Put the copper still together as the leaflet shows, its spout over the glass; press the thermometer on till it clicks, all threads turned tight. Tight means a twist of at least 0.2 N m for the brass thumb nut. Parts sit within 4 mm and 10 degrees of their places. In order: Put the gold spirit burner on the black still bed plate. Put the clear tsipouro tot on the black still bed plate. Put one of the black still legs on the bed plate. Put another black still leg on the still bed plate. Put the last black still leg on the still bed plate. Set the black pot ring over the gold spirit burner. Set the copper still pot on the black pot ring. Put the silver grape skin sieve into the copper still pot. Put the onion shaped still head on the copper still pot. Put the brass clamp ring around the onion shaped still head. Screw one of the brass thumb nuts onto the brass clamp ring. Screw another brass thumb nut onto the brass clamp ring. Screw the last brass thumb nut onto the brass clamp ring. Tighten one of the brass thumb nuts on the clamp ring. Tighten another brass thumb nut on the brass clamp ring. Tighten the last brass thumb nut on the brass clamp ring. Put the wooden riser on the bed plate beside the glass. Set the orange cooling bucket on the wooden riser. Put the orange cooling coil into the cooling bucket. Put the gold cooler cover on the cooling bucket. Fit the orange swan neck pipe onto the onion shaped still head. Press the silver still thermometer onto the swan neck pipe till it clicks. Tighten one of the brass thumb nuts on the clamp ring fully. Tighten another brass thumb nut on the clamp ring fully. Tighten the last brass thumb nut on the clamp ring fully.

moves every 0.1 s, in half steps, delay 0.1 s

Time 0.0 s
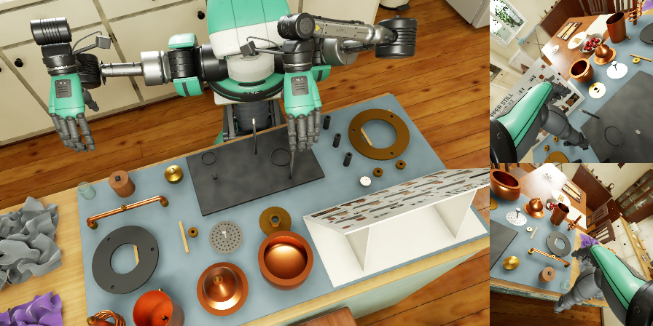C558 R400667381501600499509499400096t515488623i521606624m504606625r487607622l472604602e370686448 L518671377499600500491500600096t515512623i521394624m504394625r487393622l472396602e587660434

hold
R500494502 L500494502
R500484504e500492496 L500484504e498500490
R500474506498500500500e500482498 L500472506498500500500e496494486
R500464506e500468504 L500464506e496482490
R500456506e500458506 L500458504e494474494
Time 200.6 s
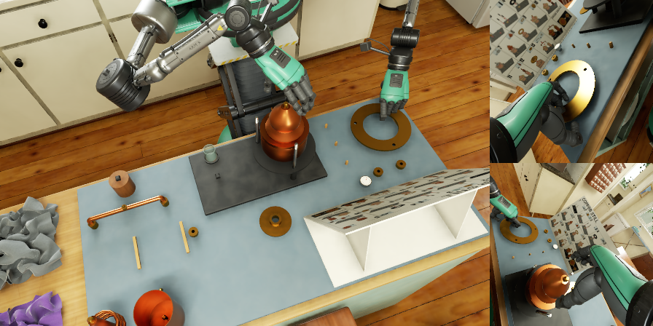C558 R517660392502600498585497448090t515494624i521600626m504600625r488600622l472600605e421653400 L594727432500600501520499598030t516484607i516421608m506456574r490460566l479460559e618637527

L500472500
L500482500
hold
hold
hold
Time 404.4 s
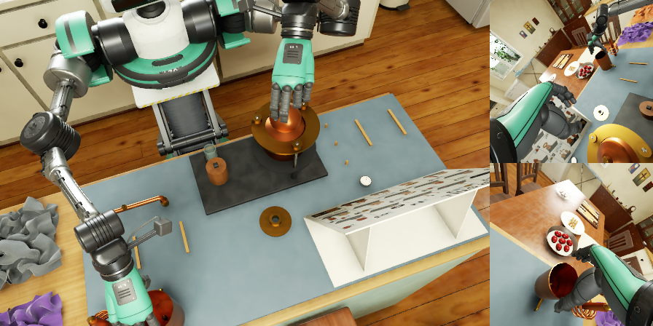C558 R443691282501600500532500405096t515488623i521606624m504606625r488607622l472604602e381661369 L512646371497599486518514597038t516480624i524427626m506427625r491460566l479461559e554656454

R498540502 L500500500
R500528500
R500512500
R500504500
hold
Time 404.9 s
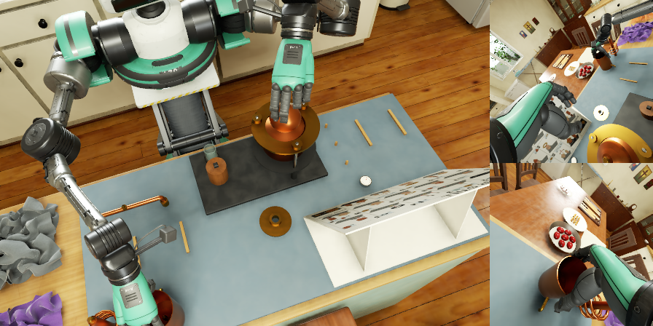C558 R442700282501600500531500405096t515488623i521606624m504606625r488607622l472604602e379666369 L512646371497599486518514597038t516480624i524427626m506427625r491460566l479461559e554656454

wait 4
Rt500510502i500496501m500496500r500496500l500497502
Rt500511502i500495501m500495500r500495500
Ri500495501l500497502
Rt500501500i500494500m500495500r500496500l501496502
Rm500495500r500496500
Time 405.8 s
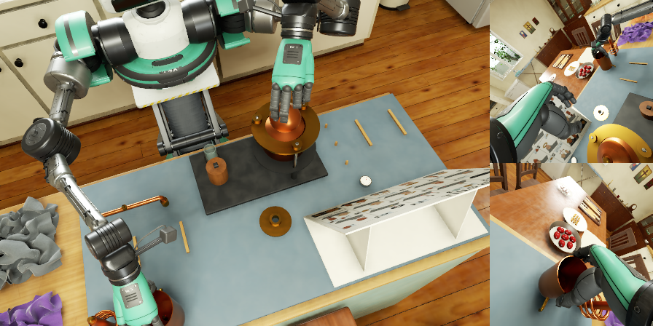C558 R442701282501600500531500405089t515497624i521600625m504602625r488602622l472601604e379666369 L512646371497599486518514597038t516480624i524427626m506427625r491460566l479461559e554656454

R500500500i500496500m500495500r500496500l500497502
Ri500496500m500495500r500496500l500497501
Ri500495500m500495500r500496500l500496502
Rm500495500r500496500l500495502
Ri500501500m500495500r500496500l500494502
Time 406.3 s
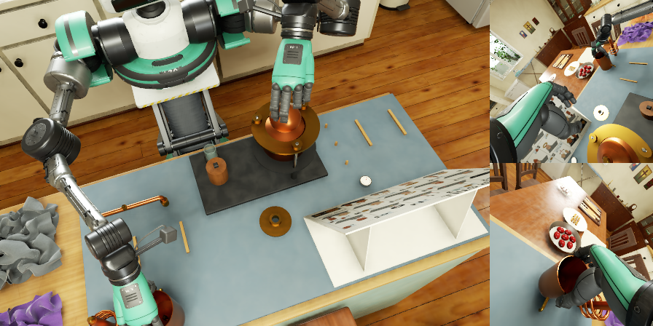C558 R442701282501600500531500405083t515496624i521593625m504594625r488596622l473594607e379666369 L512646371497599486518514597038t516480624i524427626m506427625r491460566l479461559e554656454

Rt500512502i500495501m500498500r500493500l500497501
Rt501530501i500486501m500494500
Rt502546496i499477499m500489499
Rt502545495i499475499m500487499
Ri499474498m500485498r500494500
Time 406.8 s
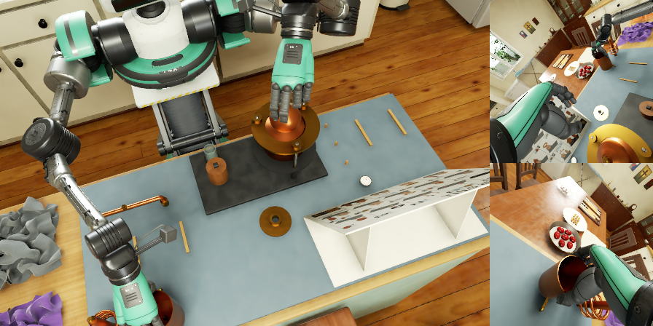C558 R442701282501600500531500405076t515501625i521593626m504594626r488589622l472590609e379666369 L512646371497599486518514597038t516480624i524427626m506427625r491460566l479461559e554656454

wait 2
Rr500494500
hold
R500498500
R500490500
R500480504
R504464516
R509454534
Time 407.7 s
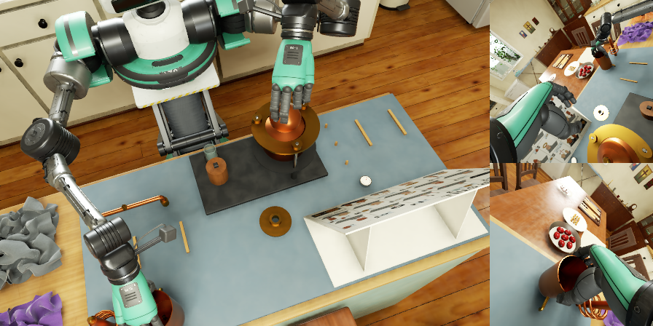C558 R442699282500600500531500405076t516501625i521592625m503593625r487588622l472590609e379665369 L512646370497599487518514597038t516480624i524427626m506427625r491460566l479461559e554656454

R517450558t500542495m501485499
R521452574
R524456587e470488501
R528458593e476484502
R528460597e482486502
